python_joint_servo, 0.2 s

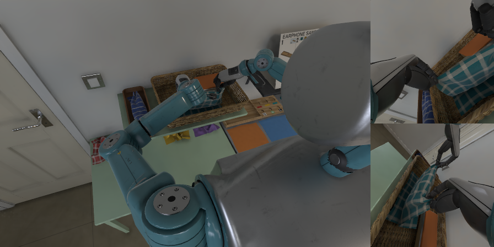R joints 53 38 -51 94 72 -60 -37, 524 -140 501, 29 0 -96, 29 95 9, 0, tips 14 54 119, 26 56 126, 3 50 123. L joints 55 21 -66 106 10 -86 65, 523 54 519, 29 0 -96, -96 5 -29, 0, tips 17 -46 122, 20 -57 126, 4 -49 123. Torso joints 607. Base. Camera -12 260 1095, 53 -24 -81, -33 -94 6
right.servo_j([0.923, 0.671, -0.894, 1.643, 1.257, -1.046, -0.649])
right.gripper.move(0.000)
right.move_thumb(0.014, 0.054, 0.119)
right.move_index(0.026, 0.056, 0.126)
right.move_middle(0.003, 0.050, 0.123)
left.servo_j([0.961, 0.373, -1.152, 1.854, 0.175, -1.494, 1.127])
left.gripper.move(0.000)
left.move_thumb(0.017, -0.046, 0.122)
left.move_index(0.020, -0.057, 0.126)
left.move_middle(0.004, -0.049, 0.123)
torso.move(0.607)
base.move(0.000, 0.000, 0.000)

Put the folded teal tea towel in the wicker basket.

right.servo_j([0.869, 0.696, -0.906, 1.694, 1.230, -1.026, -0.616])
right.move_thumb(0.019, 0.068, 0.110)
right.move_index(0.019, 0.035, 0.115)
right.move_middle(0.004, 0.043, 0.120)
left.servo_j([0.912, 0.395, -1.166, 1.899, 0.158, -1.508, 1.147])
left.move_thumb(0.019, -0.070, 0.109)
left.move_index(0.020, -0.033, 0.115)
left.move_middle(0.004, -0.044, 0.120)
